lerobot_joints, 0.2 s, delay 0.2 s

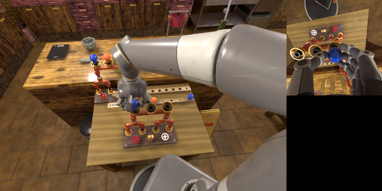R joints -7 11 64 113 -32 73 -60, 246 398 400, 1 0 -100, -43 90 -1, 42, tips 0 -31 176, 30 24 177, 0 34 179, -30 23 177. Torso joints 844. Base. Head 32 55. Camera 1 195 922, 48 30 -82, 53 -85 0
{"j1.pos": -7.2, "j2.pos": 10.7, "j3.pos": 63.6, "j4.pos": 113.4, "j5.pos": -32.0, "j6.pos": 73.2, "j7.pos": -59.9, "grip.pos": 27, "thumb_x.pos": 0.0, "thumb_y.pos": -31.1, "thumb_z.pos": 175.9, "index_x.pos": 30.3, "index_y.pos": 23.8, "index_z.pos": 177.1, "middle_x.pos": 0.0, "middle_y.pos": 33.9, "middle_z.pos": 179.1, "ring_x.pos": -30.3, "ring_y.pos": 23.2, "ring_z.pos": 176.7, "t1.pos": 843.8, "forward.pos": 0.0, "left.pos": 0.0, "turn_left.pos": 0.0, "pan.pos": 32.3, "tilt.pos": 55.3}

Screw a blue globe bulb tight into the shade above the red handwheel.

{"j1.pos": -13.3, "j2.pos": 8.7, "j3.pos": 56.0, "j4.pos": 113.8, "j5.pos": -28.4, "j6.pos": 72.3, "j7.pos": -16.8, "grip.pos": 18, "thumb_x.pos": 0.0, "thumb_y.pos": -23.3, "thumb_z.pos": 173.9, "index_x.pos": 30.3, "index_y.pos": 23.4, "index_z.pos": 177.1, "middle_x.pos": 0.0, "middle_y.pos": 22.2, "middle_z.pos": 176.2, "ring_x.pos": -30.3, "ring_y.pos": 23.6, "ring_z.pos": 177.0, "t1.pos": 843.7, "forward.pos": 0.0, "left.pos": 0.0, "turn_left.pos": 0.0, "pan.pos": 32.1, "tilt.pos": 55.3}
